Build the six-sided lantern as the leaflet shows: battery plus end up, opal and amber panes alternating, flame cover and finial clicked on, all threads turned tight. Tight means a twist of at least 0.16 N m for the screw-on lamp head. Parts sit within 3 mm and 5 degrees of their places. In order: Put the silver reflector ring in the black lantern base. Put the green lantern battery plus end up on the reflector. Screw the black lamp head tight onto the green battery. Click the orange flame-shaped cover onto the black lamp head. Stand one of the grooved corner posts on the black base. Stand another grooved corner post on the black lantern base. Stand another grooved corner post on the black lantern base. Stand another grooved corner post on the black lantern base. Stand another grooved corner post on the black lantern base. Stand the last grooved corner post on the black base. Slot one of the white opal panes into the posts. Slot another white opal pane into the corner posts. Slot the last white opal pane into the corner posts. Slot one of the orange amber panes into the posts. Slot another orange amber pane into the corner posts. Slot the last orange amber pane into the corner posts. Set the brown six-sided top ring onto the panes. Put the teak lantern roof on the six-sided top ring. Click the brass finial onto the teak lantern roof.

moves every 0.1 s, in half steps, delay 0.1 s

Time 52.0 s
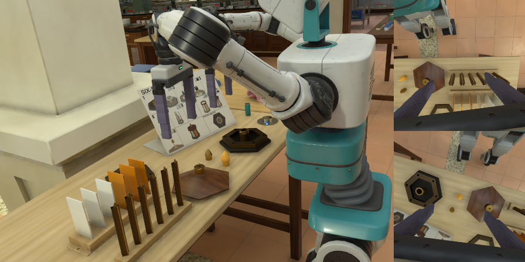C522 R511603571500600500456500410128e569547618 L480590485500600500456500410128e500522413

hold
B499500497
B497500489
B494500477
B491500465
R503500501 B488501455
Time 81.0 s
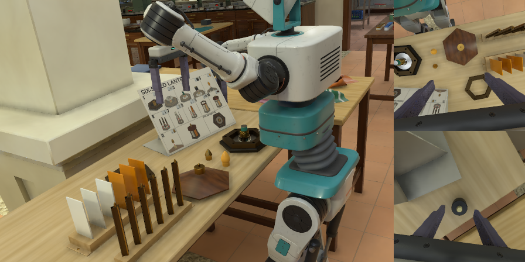C522 R517652714500600500480500598073e579574674 L471590557500600500441500419128e478522482

R498548501
R500552500
R499544498
R500530500
R500514500
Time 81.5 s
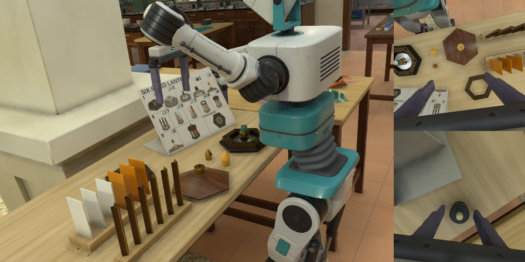C522 R517664714500600500479500598073e577580673 L471590557500600500441500419128e478522482

R500504500
hold
R500500500500500500463
hold
hold
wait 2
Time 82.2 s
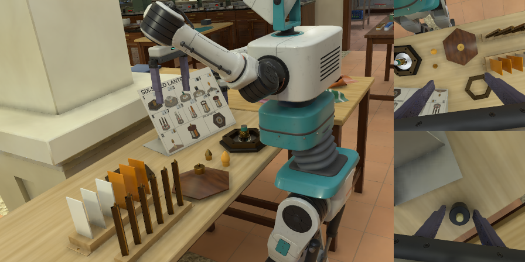C522 R517664714500600500479500598048e577580673 L471590557500600500441500419128e478522482

hold
hold
hold
R499478503
R499454503
R496422506
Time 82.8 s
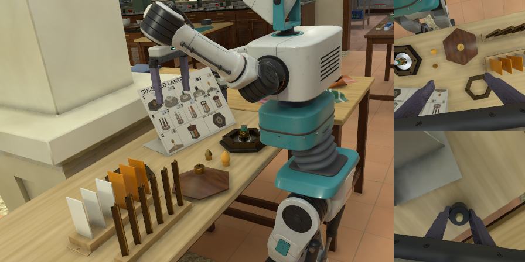C522 R517661715499600500479500598046e578579673 L471590557500600500441500419128e478522482

R496400506500496500500
R506400490499486498500
R518414467499472498500e544452514
R534432440499456498500e573458519
R545448417499440498500e584468518
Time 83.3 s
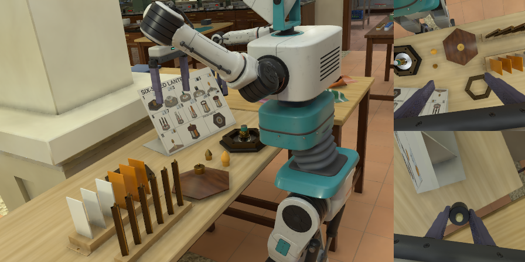C522 R520635708500600501459499591046e588565677 L471590557500600500441500419128e478522482

R550464404497432499500e586482513
R549474397497430499500e574488507
R547482394496430497500
R543488389496430497500
R533492387496430497500
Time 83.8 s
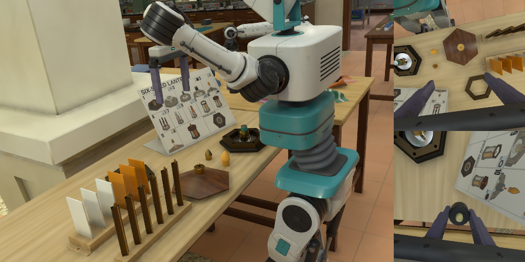C522 R532628681499600501412499548046e608562678 L471590557500600500441500419128e478522482

R523496385496430497500
R509502383497430499500
R497508382497428499500
R492512380497428499500e453490498
R490514381497430499500
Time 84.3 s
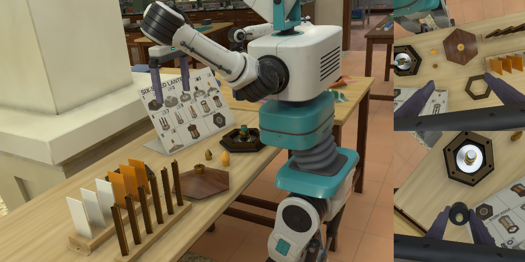C522 R534629649500600500401500483046e604561678 L471590557500600500441500419128e478522482

R494516384497430499500
R495522385497432499500
R494530390497444499500
R496538402498460501500
R500540434498478501500
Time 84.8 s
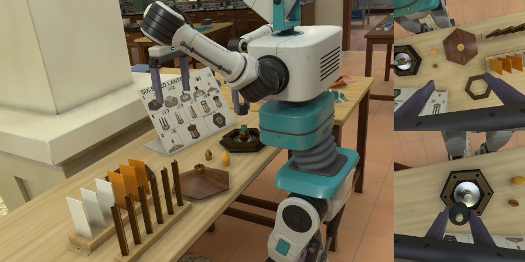C522 R533636620501600500425501434046e583563675 L471590557500600500441500419128e478522482

R501536469498490501500
R499522489
R499510498
hold
R500502500
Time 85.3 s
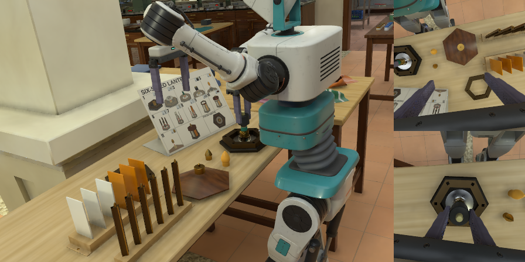C522 R533641615500600500428500430046e579566674 L471590557500600500441500419128e478522482

hold
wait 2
R500502500
R500504500
R500508500
R500510500
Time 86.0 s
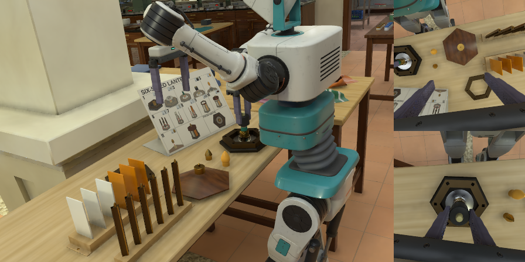C522 R533642615500600500428500430046e579566674 L471590557500600500441500419128e478522482

R500510500
R500510500
R500510500
R500510500
R500510500
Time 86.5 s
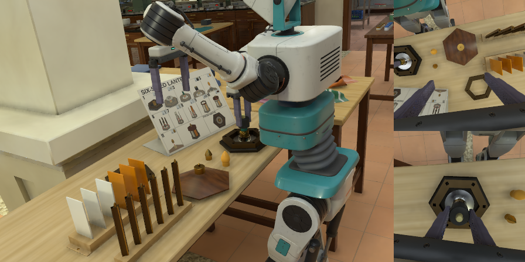C522 R533645615500600499428500430046e579568674 L471590557500600500441500419128e478522482

R500508500
R500508500
R500510500
R500510500e496500497
R500510500e497500499
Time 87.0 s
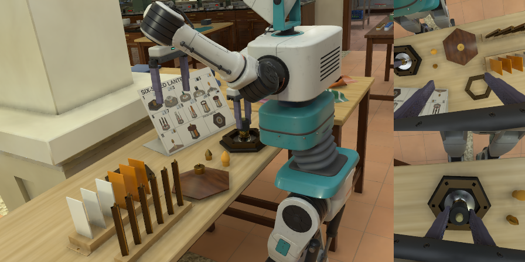C522 R533648615501600500428500430046e579569674 L471590557500600500441500419128e478522482

R500510500e500502500
R500510500
hold
hold
hold
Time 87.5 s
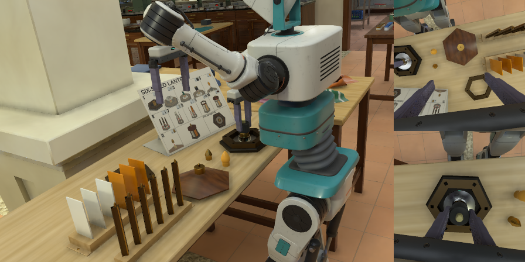C522 R533650615500600499428500430046e579569674 L471590557500600500441500419128e478522482

R500500500500526500500
R500500500499556498500
R500500500501582497500
R500500500501600497500
R500500500501608497500e498500501
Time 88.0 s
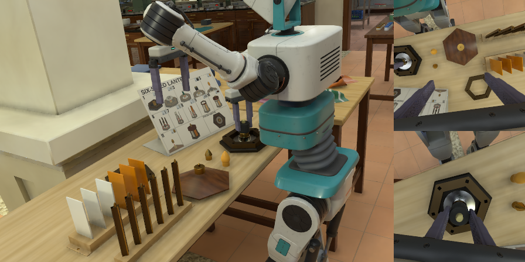C522 R533650615500600499404500471046e579571674 L471590557500600500441500419128e478522482

R500500500501610497500
R501500502501610497500
R501500502501610497500
R503500501501612497500
R502500499501612497500
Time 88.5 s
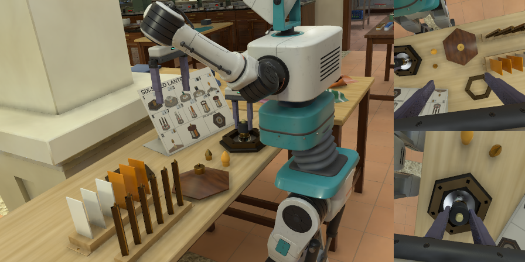C522 R532650615500600500426500567046e579573674 L471590557500600500441500419128e478522482

R502500499499610498500e500502500
R502500499499610498500
R502500499499610498500
R502500499499610498500
R502500499499610498500
